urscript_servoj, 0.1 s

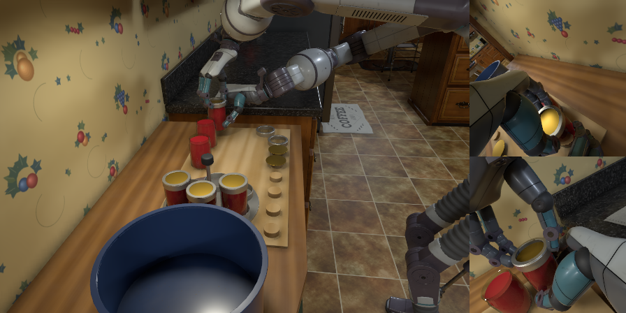R joints 80 30 -82 98 8 -50 135, 819 93 66, 34 73 -60, 90 -43 -1, 58, tips 21 18 153, 29 97 154, 5 97 154. L joints 121 16 -117 76 81 -97 136, 825 101 143, -3 2 -100, -20 -98 -1, 59, tips 20 -16 153, 34 -95 154, 10 -96 154. Torso joints 496. Base. Camera 312 1083 551, 36 -79 -50, -92 -40 -4
servoj([1.4039, 0.5226, -1.4241, 1.7034, 0.1481, -0.8661, 2.3495]) # right
rq_move(131) # right
set_thumb([0.021, 0.018, 0.153]) # right
set_index([0.029, 0.097, 0.154]) # right
set_middle([0.005, 0.097, 0.154]) # right
servoj([2.1158, 0.2721, -2.0449, 1.3234, 1.4149, -1.6995, 2.3652]) # left
rq_move(128) # left
set_thumb([0.020, -0.016, 0.153]) # left
set_index([0.034, -0.095, 0.154]) # left
set_middle([0.010, -0.096, 0.154]) # left
set_torso([0.496])
set_base([0.000, 0.000, 0.0000])

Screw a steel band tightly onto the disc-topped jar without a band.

servoj([1.4072, 0.5254, -1.4229, 1.7088, 0.1489, -0.8679, 2.3479]) # right
rq_move(163) # right
set_thumb([0.025, 0.050, 0.147]) # right
set_index([0.029, 0.077, 0.151]) # right
set_middle([0.006, 0.085, 0.152]) # right
servoj([2.1681, 0.3773, -2.0822, 1.5272, 1.2228, -1.4523, 2.0553]) # left
rq_move(160) # left
set_thumb([0.021, -0.036, 0.151]) # left
set_index([0.033, -0.087, 0.153]) # left
set_middle([0.010, -0.085, 0.152]) # left
set_torso([0.495])
